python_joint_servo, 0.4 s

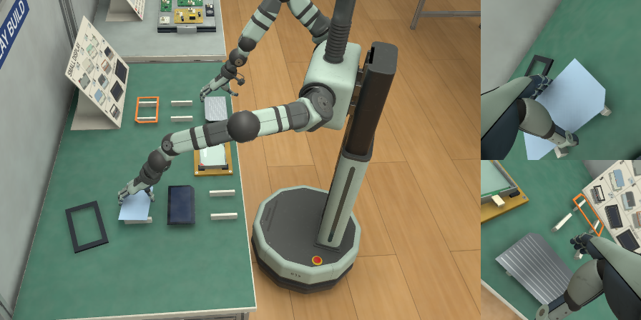R joints 141 -8 27 115 11 2 -2, 462 -20 876, -14 -6 -99, 91 38 -15, 81, tips 13 -31 89, 17 109 90, 3 111 91, -11 111 88. L joints 125 53 18 72 31 -12 -44, 547 524 848, -13 -5 -99, -92 -36 14, 81, tips 1 -8 105, 18 -107 93, 3 -107 94, -11 -108 90. Torso joints 671. Base. Camera 17 1337 2004, 17 -67 -72, -96 -29 4
right.servo_j([2.463, -0.148, 0.466, 2.004, 0.189, 0.041, -0.026])
right.gripper.move(0.081)
right.move_thumb(0.013, -0.031, 0.089)
right.move_index(0.017, 0.109, 0.090)
right.move_middle(0.003, 0.111, 0.091)
right.move_ring(-0.011, 0.111, 0.088)
left.servo_j([2.190, 0.925, 0.312, 1.256, 0.541, -0.213, -0.763])
left.gripper.move(0.081)
left.move_thumb(0.001, -0.008, 0.105)
left.move_index(0.018, -0.107, 0.093)
left.move_middle(0.003, -0.107, 0.094)
left.move_ring(-0.011, -0.108, 0.090)
torso.move(0.671)
base.move(0.000, 0.000, 0.000)

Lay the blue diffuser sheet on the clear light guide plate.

right.servo_j([2.420, -0.162, 0.454, 1.990, 0.190, 0.074, -0.025])
right.move_thumb(0.013, -0.028, 0.092)
right.move_index(0.017, 0.108, 0.091)
right.move_middle(0.003, 0.108, 0.093)
right.move_ring(-0.011, 0.107, 0.091)
left.servo_j([2.216, 0.930, 0.300, 1.275, 0.535, -0.227, -0.799])
left.gripper.move(0.072)
left.move_thumb(0.001, -0.013, 0.105)
left.move_index(0.018, -0.106, 0.093)
left.move_middle(0.003, -0.106, 0.095)
left.move_ring(-0.011, -0.107, 0.091)
